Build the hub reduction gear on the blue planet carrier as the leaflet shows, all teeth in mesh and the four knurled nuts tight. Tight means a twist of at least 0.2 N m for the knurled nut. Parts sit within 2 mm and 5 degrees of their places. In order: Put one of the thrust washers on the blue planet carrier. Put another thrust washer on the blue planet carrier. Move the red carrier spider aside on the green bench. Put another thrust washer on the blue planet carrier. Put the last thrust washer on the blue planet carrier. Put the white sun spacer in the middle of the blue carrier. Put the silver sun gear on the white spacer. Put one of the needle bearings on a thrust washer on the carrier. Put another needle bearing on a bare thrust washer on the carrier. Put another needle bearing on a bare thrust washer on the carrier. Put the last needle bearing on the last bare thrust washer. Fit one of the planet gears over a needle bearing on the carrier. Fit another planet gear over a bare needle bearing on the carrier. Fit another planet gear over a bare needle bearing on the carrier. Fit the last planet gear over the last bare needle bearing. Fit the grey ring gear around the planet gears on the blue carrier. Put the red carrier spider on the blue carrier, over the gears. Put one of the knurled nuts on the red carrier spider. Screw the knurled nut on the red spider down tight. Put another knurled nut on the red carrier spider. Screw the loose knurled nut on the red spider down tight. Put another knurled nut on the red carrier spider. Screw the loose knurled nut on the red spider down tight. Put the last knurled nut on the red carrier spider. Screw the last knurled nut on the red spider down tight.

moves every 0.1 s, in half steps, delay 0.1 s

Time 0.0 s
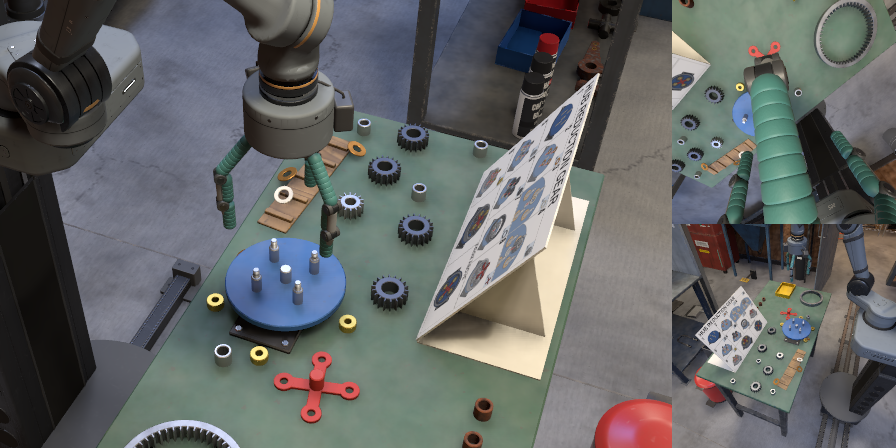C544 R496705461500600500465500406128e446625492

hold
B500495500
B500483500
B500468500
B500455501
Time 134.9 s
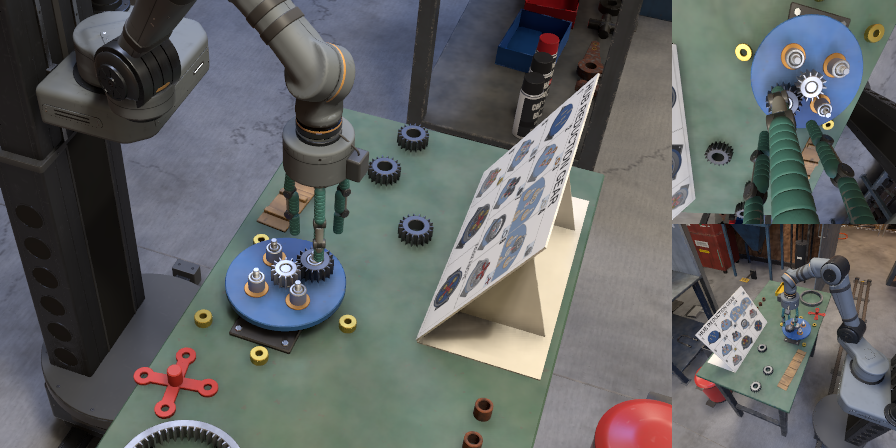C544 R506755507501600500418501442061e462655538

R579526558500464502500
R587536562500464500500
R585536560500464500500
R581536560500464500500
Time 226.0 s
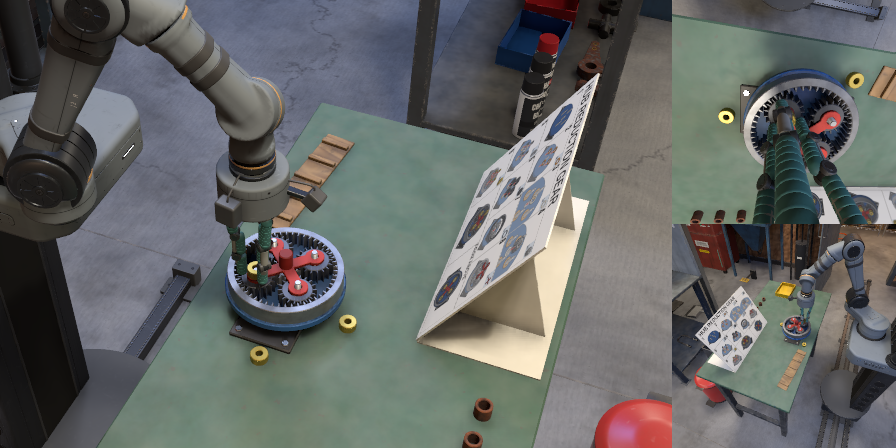C544 R482763496500600501461499592026e438650498

R500500500500530502500
hold
hold
hold
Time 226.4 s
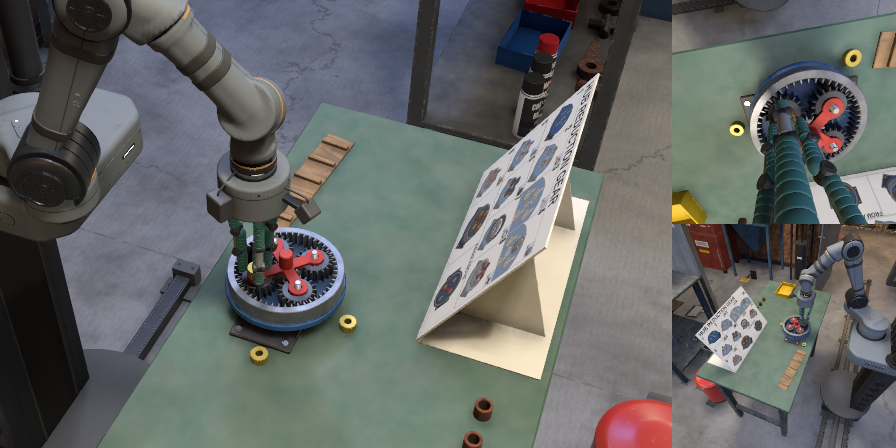C544 R482763496499600501478499598025e439650498

R500500500500500500490
hold
R500500500500508500500
R500498500500524500500
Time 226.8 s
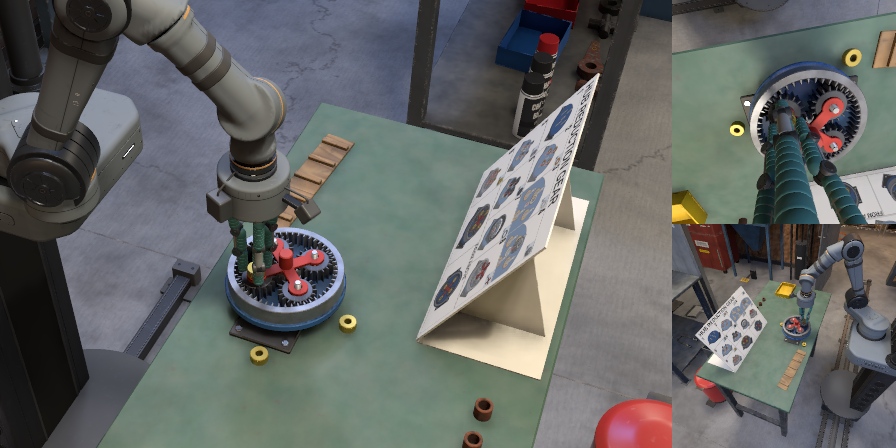C544 R482763496499600501480499598025e439650498

R500498500500526500500
R500498500500516500500
hold
hold
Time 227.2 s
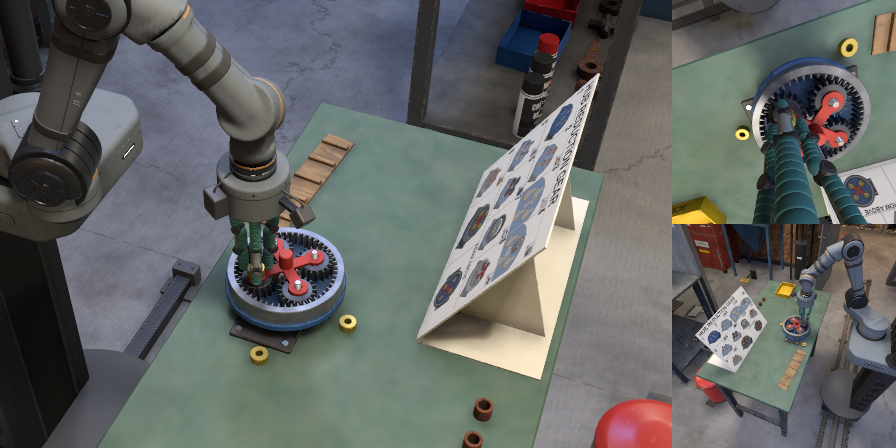C544 R482763496499600501491499600025e439650499

hold
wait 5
R500496500500516500500e494502496
R500496502500530500500
R500496502500524500500
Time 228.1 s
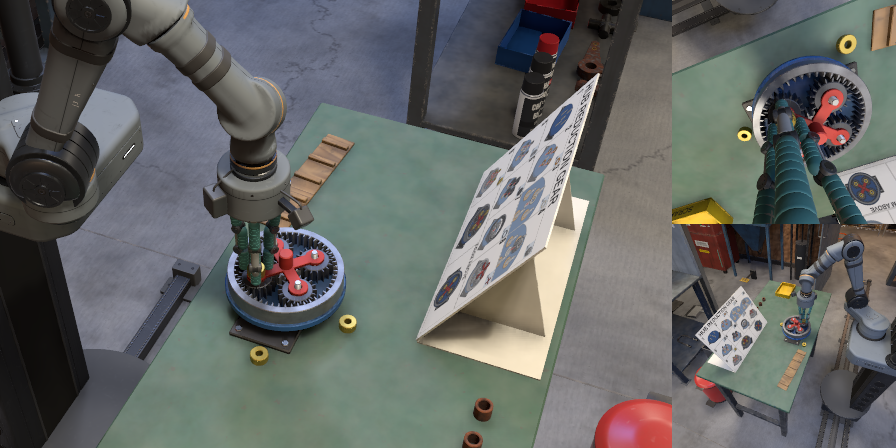C544 R482763496499600501502499600025e438651498

hold
hold
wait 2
R498498500500502500515
R498498500500502500509
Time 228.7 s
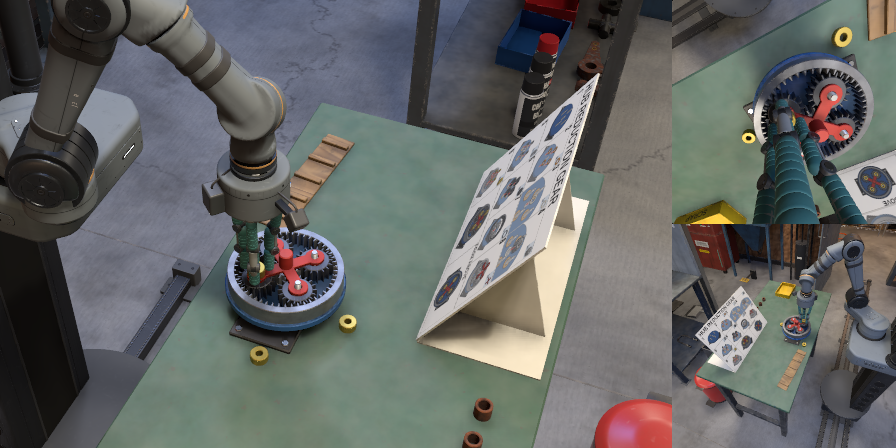C544 R482763496499600501505499600025e438650498

hold
R500498500
R500488500
R500466500
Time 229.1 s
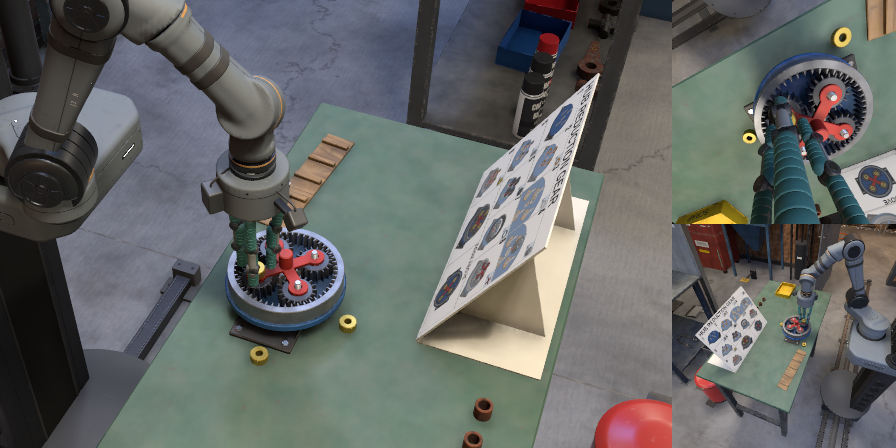C544 R482763496499600501506499600034e438650498

R500460492500482500500
R502474480500452500500
R503490472500428500500
R503498474500418500500
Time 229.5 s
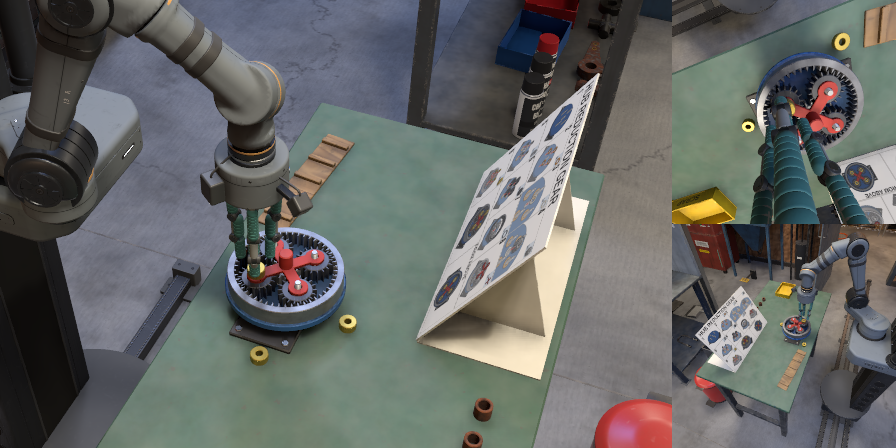C544 R482756494500600500489500599034e434649498

R502502476500414500500
R502506478500412500500
R502508476500412500500
R502508478500412498500
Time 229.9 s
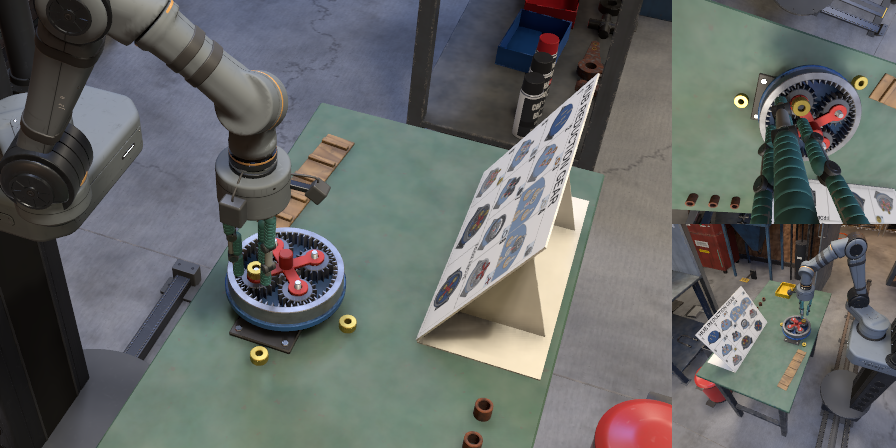C544 R483757489499600500433499574034e435650495

R500506478500412498500
R500506478500412500500
R502508478500414500500
R502510478500414500500
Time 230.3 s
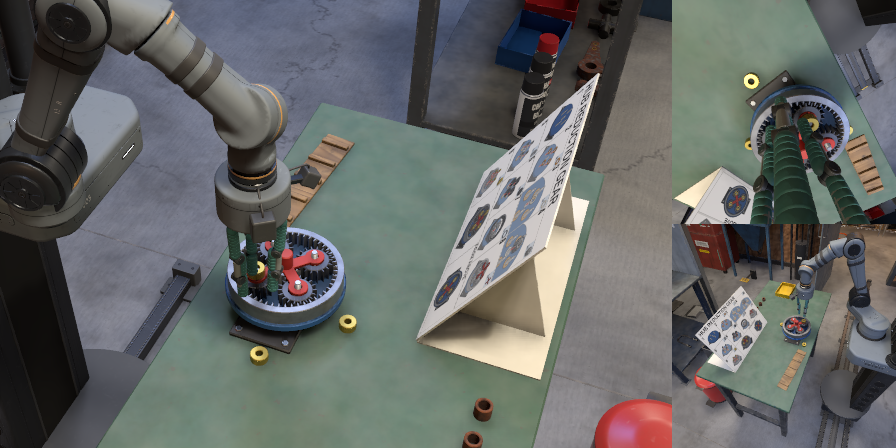C544 R483758484499600500401499517034e436651493

R500510478500412500500
R500508478500414500500
R502510480500412500500
R502510480500412498500e500512486
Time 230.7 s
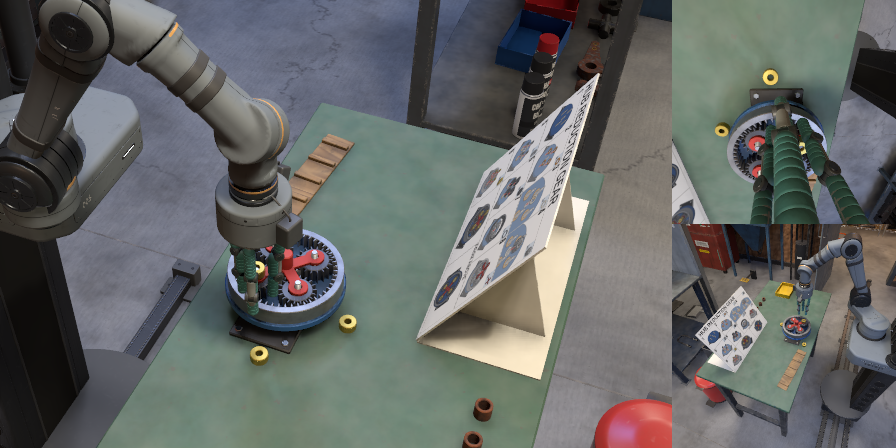C544 R484760479499600500411499454034e437653490

R502510480500412498500e498514484
R500510480500414500500
R500512482500414500500
R502516482500414500500
